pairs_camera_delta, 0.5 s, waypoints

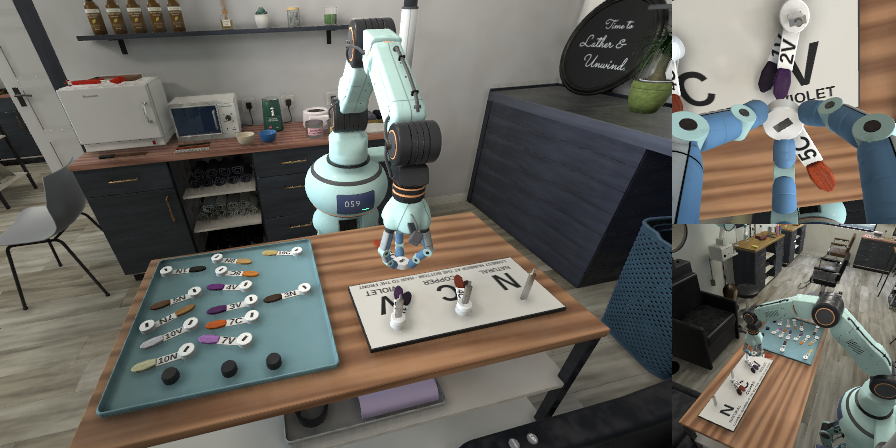R 140 74 675, 3 84 53, -86 -25 44, 24, tips 0 -21 146, 17 10 146, -16 10 146. Base. Camera 567, -3 -85 -53

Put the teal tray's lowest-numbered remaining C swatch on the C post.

position x=+116 y=-3 z=-33 rotation rx=+0.8 ry=+17.3 rz=+10.6 grip=-15 thumb thumb_x=+0 thumb_y=+17 thumb_z=-8 index index_x=-20 index_y=-14 index_z=-12 middle middle_x=+18 middle_y=-11 middle_z=-11 | base forward=+0 left=+0 turn_left=+0.0
